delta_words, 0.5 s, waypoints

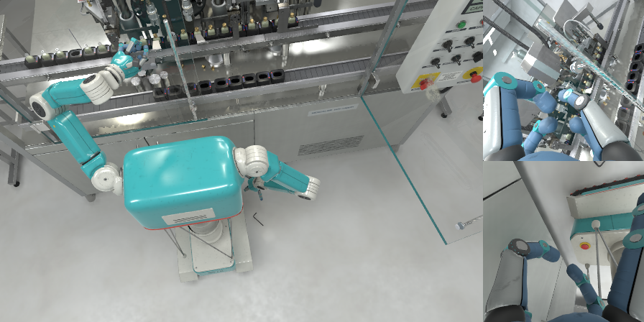R -22 1857 669, -31 92 25, -76 -8 -64, 17, tips 0 -15 111, 97 0 108, 0 15 111, -94 0 110. L -343 886 785, 51 18 84, 84 10 -53, 6, tips 0 0 123, 19 0 91, 0 -20 91, -19 0 91. Camera 2317, -4 92 40, 100 4 0

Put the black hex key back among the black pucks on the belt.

R right 44 down 21 near 83 tipnear 12 ccw 7 tipright 16 open 1t500500500i499500501m500501500r497500497 L right 1 open 1t500500500i500500500m500500500r500500500
